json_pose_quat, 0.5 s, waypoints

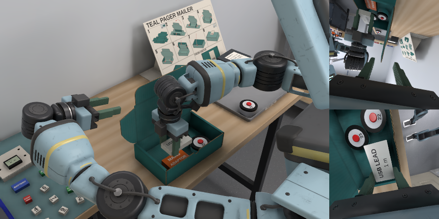R 502 120 99, 0 0 -100, -100 9 0, 47. L 625 234 255, -9 -96 -26, 100 -9 -2, 50. Base. Camera 0 658 824, 55 -56 -62, -71 -70 1
{"right": {"position": [0.502, 0.120, 0.099], "rotation": [0.000, 0.673, -0.740, 0.002], "gripper": 0.047}, "left": {"position": [0.625, 0.234, 0.255], "rotation": [0.407, 0.579, 0.540, -0.455], "gripper": 0.050}, "base": [0.000, 0.000, 0.000]}

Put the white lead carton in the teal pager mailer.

{"right": {"position": [0.501, 0.120, 0.057], "rotation": [0.001, 0.673, -0.740, 0.002], "gripper": 0.042}, "left": {"position": [0.624, 0.234, 0.255]}}
